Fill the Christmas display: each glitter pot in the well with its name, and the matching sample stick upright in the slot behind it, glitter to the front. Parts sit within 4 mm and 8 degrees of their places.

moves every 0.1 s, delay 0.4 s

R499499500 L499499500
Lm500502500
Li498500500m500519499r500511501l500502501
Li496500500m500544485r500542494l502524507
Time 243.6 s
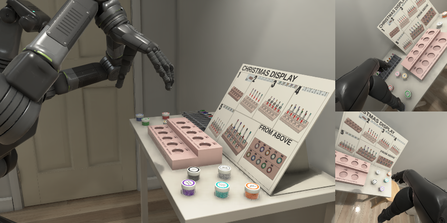C515 R483530414500600500600500493096t515488623i521606624m504606625r487607622l472604602e426531365 L473534522500600500400500507096t515512623i521394624m504394625r487393622l472396602e432538579

Li495500500m502556462r502564467l506554496
Li496500500m502543456r503553448l507562468
Lm502520467r502526452l504540454
Ll502514464
Lm500502493
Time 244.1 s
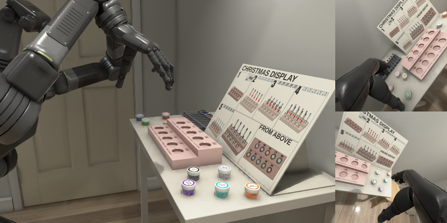C515 R483530414500600500600500493096t515488623i521606624m504606625r487607622l472604602e426531365 L473534522500600500400500507082t515512623i518394624m504437611r488435615l474421609e432538579

Lm500500495r500500498l501500497
Rm500498500 Lr500499499l501500498
Ri498500500m500481499r500489501l500498501 Ll501500498
Ri496500500m500456485r500458494l502476507
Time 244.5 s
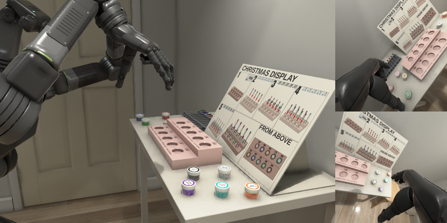C515 R483530414500600500600500493096t515488623i521606624m504606625r487607622l472604602e426531365 L473534522500600500400500507072t515512623i515395624m506457578r490461568l478462565e432538579

Ri495500500m502444462r502436467l506446496 Ll500500498
Ri496500500m502457456r503447447l507438468
Rm502480467r502475452l504460454
Ll500499499
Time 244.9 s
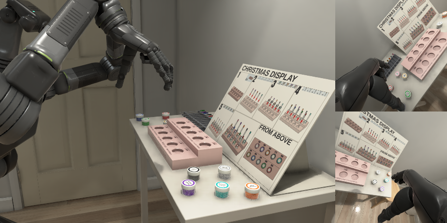C515 R483530414500600500600500493093t515488623i519606624m504586623r487592623l472599605e426531365 L473534522500600500400500507072t515512623i515395624m506457574r490460566l479462562e432538579

Rm500498493l501500485
Ri500497501m500500495r500500497l501500494 Li500503501
R499496500t500506501i500489501l501500496 L499496499t500494501i500511501
R499491500t500511501i500484501e498492501 L499491500t500489501i500516499e499492499
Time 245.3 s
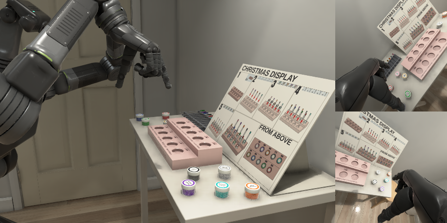C515 R483530414500600500600500493072t515488623i515605624m506543579r490540569l478539566e426531365 L473534522500600500400500507072t515512623i515395624m506457574r490460566l479462560e432538579

R498490500t500512501i500486500 L498490500t500488501i500514496
R498494499t500513500i500488500 Lt500489500i500512489
Rt500513500i500487500 Lt500490494i501512484
Rt500513500i500494500 Lt500488486i501511487
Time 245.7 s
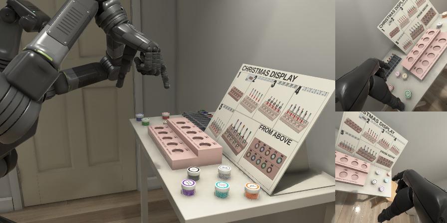C515 R483528415500600500600500493061t515493624i515595625m506543574r490540566l479539560e425530366 L473533521499600500400499507061t515507624i515406625m506457574r490460566l478461560e432537579

Rt500512500i500495500 Lt501488483i501510493
Rt500504500i500496500 Lt501490487i501510498
Rt501514499i501482498m500500498r500500498l500500498 Lt501489494i501512500
R498498500t500501500i500498500m501500500r500500501l501500500 L498498499t501489498i502512500
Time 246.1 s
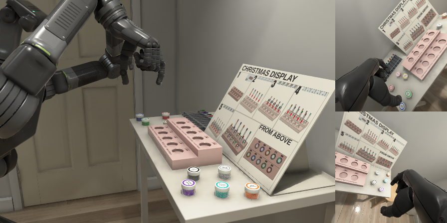C515 R483527414500600500600500493038t515509624i516580625m506544574r490540566l479539560e425529366 L473532522500600500400500507037t516492619i516423609m506457574r490460566l478461560e431536579

R498498499t500509499i500492499r500501500l500500499 L498497499t501488499i501510500
R498498499t499497500i499508501m500500501r500500501l500500501 Li501505500
Li500504500
Rr500500501 Lt500494500i500502500
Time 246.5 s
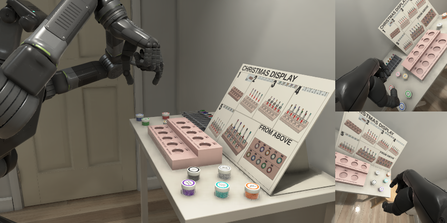C515 R483527414500600500600500493021t516520624i516569624m506543573r490540565l479539559e425529366 L473531522500600500400500507017t517478607i518435608m506457574r490460566l478461560e431536579

Lt500497500
R499498500 Lt500497498i501507497m500500499r500500498l501500499
R498495500 L498495500t500499500i500501500m500500501r501500500l501500500
R497489500500500499500e495488500 L497489500500500499500t500499499i500502499e497492500
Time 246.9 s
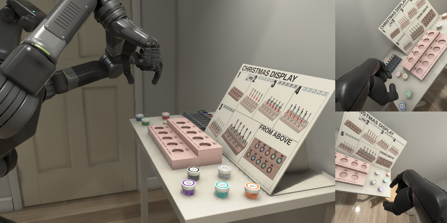C515 R483527414500600500600500493027t515518624i515576625m506543574r490540566l478539560e425529366 L473531521500600500400500507005t518469606i518442608m506457574r490460566l478461560e432535578

R496482500e490479499 L496483500t501492497i501505497m500500498r500500498l500500498e495486499
R495475500e489474501 L496477500t500498501i500498501m500499500r499500500l499500500e494482497
R496474500e489472503 L497474500l500500501e495480495
R499472500500500499500e489469504 L499471500l500500501e495477494
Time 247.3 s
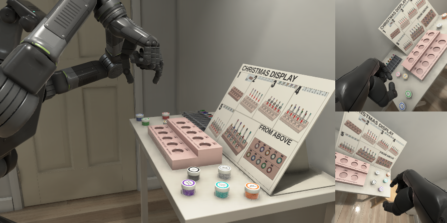C515 R482526414500600500600500493027t515518624i515576625m506543574r490540566l478539560e425528366 L473530521500600500400500507000t518466606i519445607m506457574r490460566l479461559e432535578

R500472500e489468504 L499472500500500499500m500500501r500500501e494476495
R500475500e490471503 L499475499e494478496
R499478500e491474503 L500478500e494479497
R499479500e493477503 L500479500e494480497
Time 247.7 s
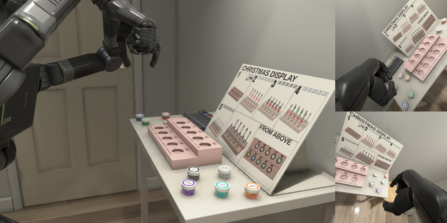C515 R481514414501600500600499493027t515518624i515576625m506543574r490540566l478539560e419514366 L471518522501600500400501507000t518464606i519443608m506456574r490460566l478461560e429525577

R499479500e493476503 L499478500e494479497
R499477500e492474503 L499477499500500500500e494478497
R499477499500500500500e493474504 L499477499e495479496
R500478499e494475504 L499478500e495479496
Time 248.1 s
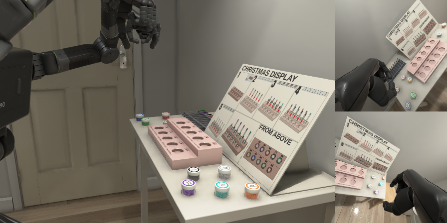C515 R481504415501600500600499493027t515518624i515576625m506543574r490540566l478539560e415503367 L472509522501600500400501507000t518464607i519442608m506456574r490460566l478461560e426516575

R500477500e494474504 L500477500e495479497
R500478500e494475504 L500478500e495479497
R500479500e494476503 L500478500e496480496
R500478499500500500500e494475503 L499478500500500500500e497479496
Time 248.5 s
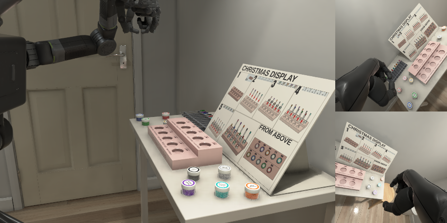C515 R481495414501600500600499493027t515518624i515576625m506543574r490540566l478539560e412492369 L472500521501600500400501507000t518464607i519442608m506456574r490460566l478461560e424507574

R499481499e496479503 L499480499e497482496
R499480500e496479503 L500480500e498482496
R500481500e496479503 L500481500500500500500e498483496
R500482500500500500500e497480503 L500483500e499485496
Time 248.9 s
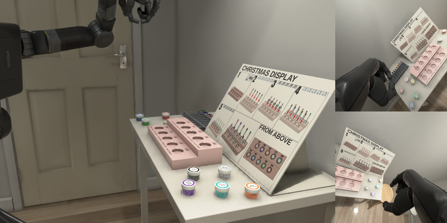C515 R482486414501600500600499493027t515518624i515576625m506543574r490540566l478539560e410481370 L472491522501600500400501507000t518464607i519442608m506456574r490460566l478461560e422498573

R499483500e497481502 L500483499e499485496
R499484500e497480501 L500483499500500500500e499485496
R500489499e497483500 L499488500e499490497
R500494499e498490500 L499494500e499496497
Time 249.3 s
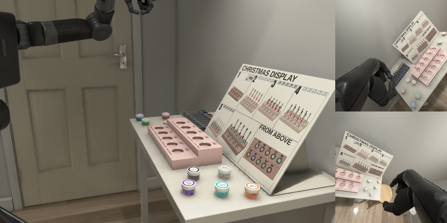C515 R482479414500600500600500492027t515518624i515576625m506543574r490540566l478539560e408473371 L472484522500600500400500507000t518464607i519442608m506456574r490460566l478461560e421491571

Le501502498
hold
L499498500
R498497500500500500500
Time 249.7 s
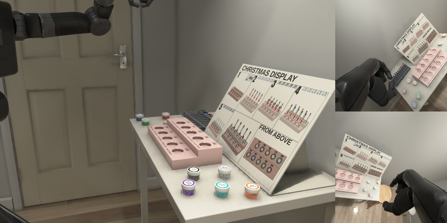C515 R482475414500600500600500493027t515518624i515576625m506543574r490540566l478539560e407467371 L473479521500600500400500507000t518464607i519442608m506456574r490460566l478461560e421487570

hold
B501500500
B506501499
B515502498
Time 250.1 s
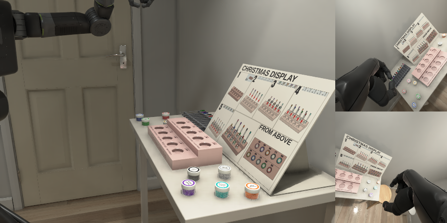C515 R483475414500600500600500493027t515518624i515576625m506543574r490540566l478539560e407467371 L473479521500600500400500507000t518464607i519442608m506456574r490460566l478461560e421488570

B526504496
L504501500500500501500 B536505495
B545506494
B551507494
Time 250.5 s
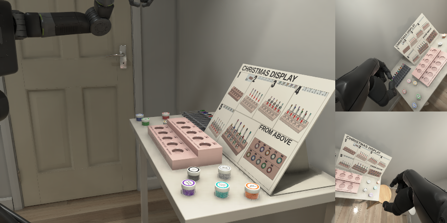C515 R484474414501600500600499492027t515518624i515576625m506543574r490540566l478539560e409466371 L474479521501600500400501508000t518464607i519442608m506456574r490460566l478461560e424488570

R502500500 B554507493
B556507492
B557507492
B554507493
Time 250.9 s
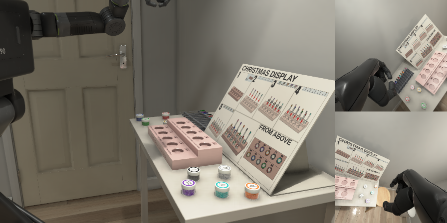C515 R502475413500600500600500491027t515518624i515576625m506543574r490540566l478539560e426466371 L495479520500600500400500509000t518464607i519442608m506456574r490460566l478461560e444487569

B549507493
B542506494
B534505495
B525503497
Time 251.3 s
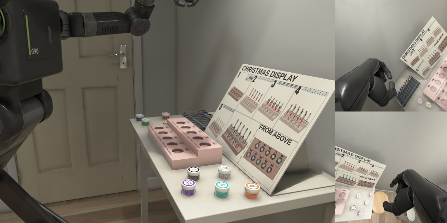C515 R522475411500600500599500489027t515518624i515576625m506543574r490540566l478539560e442466371 L517479518500600500401500511000t518464607i519442608m506456574r490460566l478461560e464487568

B515502498
hold
hold
hold
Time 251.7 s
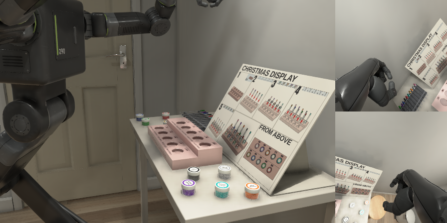C515 R539475409500600500599500487027t515518624i515576625m506543574r490540566l478539560e459466370 L535479517499600500401499513000t518464607i519442608m506456574r490460566l478461560e484487568

hold
hold
hold
hold
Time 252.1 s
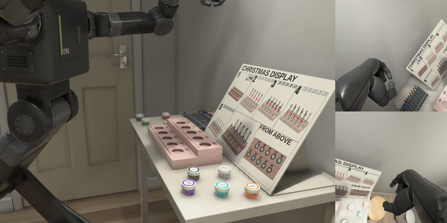C515 R540474409501600500599499487027t515518624i515576625m506543574r490540566l478539560e462466370 L536479516500600500401500513000t518464607i519442608m506456574r490460566l478461560e488487567

hold
hold
hold
hold
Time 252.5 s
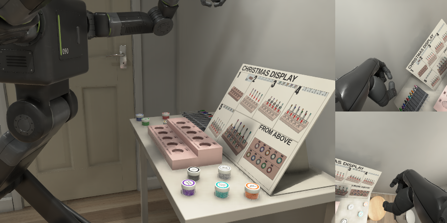C515 R541475409500600500599500487027t515518624i515576625m506543574r490540566l478539560e462466370 L537479516499600500401499513000t518464607i519442608m506456574r490460566l478461560e488487567

R500500500
R500503501502501501500
R499506502506503501500
R499510503509506502500e500505497
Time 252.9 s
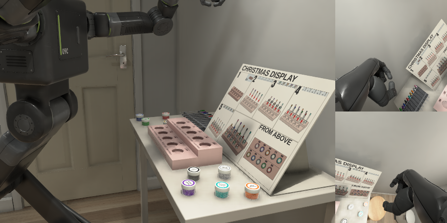C515 R540475409500600500599500487027t515518624i515576625m506543574r490540566l478539560e462466370 L537479516500600500401500513000t518464607i519442608m506456574r490460566l478461560e488487567

R499515504513508503500e499505495
R499518505516510504500e496507492
R499522506519512506500e497509492
R498525508522515508500e497513491
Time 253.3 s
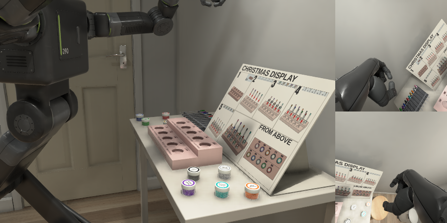C515 R541478410498600507598503483027t515518624i515576625m506543574r490540566l478539560e462468369 L537479516500600500401500513000t518464607i519442608m506456574r490460566l478461560e488487567

R498527508524518510500e496515490
R497527508526520512500e494514489
R496529507528523514500e495515489
R496529506529526517500e494517489
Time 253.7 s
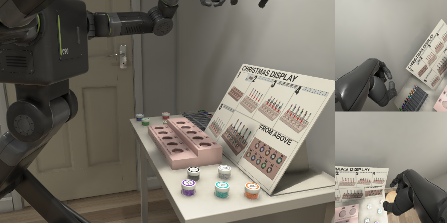C515 R541485413494595529595515471027t515518624i515576625m506543574r490540566l478539560e461470367 L537479516500600500401500513000t518464607i519442608m506456574r490460566l478461560e488487567

R495529505530528519500e492517488
R495530504531530522500e490518487
R495529502531532525500e489518487
R494530499530534528500e489516488
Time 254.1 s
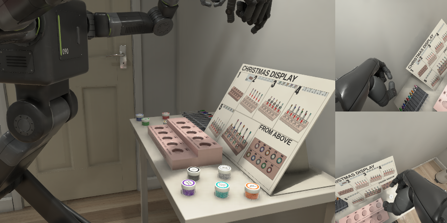C515 R540498418494572569573550454027t515518624i515576625m506543574r490540566l478539560e458478361 L537479516500600500401500513000t518464607i519442608m506456574r490460566l478461560e488487567

R494530496529535531500e488517488
R494528494529536533500e486516488
R493531492528535534500e487517489
R492529490527534535500e485515489
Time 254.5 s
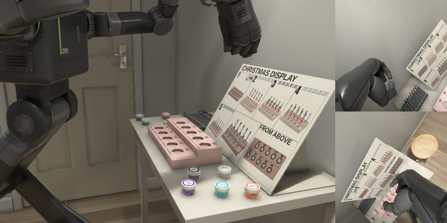C515 R538510420512537592527588461028t515518624i515576625m506543574r490540566l478539560e453486355 L537480516499600500401499513000t518464607i519442608m506456574r490460566l478461560e488488567

R491530489526533536500e485514490
R490530488525532536500e486513491
R490529488523530536500e486511492
R489528487522529535500
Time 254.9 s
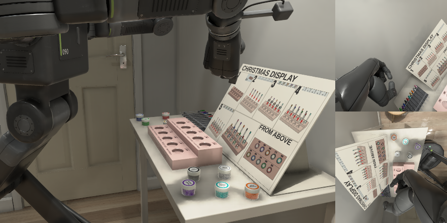C515 R538521417548514586470595501028t515518624i515576625m506543574r490540566l478539560e447492350 L537479516500600500401500513000t518464607i519442608m506456574r490460566l478461560e488487567

R489525488520526532500
R488523489518524530500
R489521490516521527500
R490518491515518524500
